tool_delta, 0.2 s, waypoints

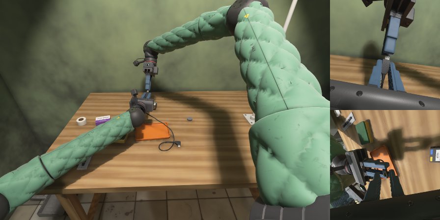R -90 379 800, -9 83 -56, 8 56 82, 20. L -93 410 777, 17 0 99, 99 0 -17, 15. Camera 1320, 0 54 84, 100 0 0

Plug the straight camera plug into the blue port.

R499505485497499471500 L499500500500499500485
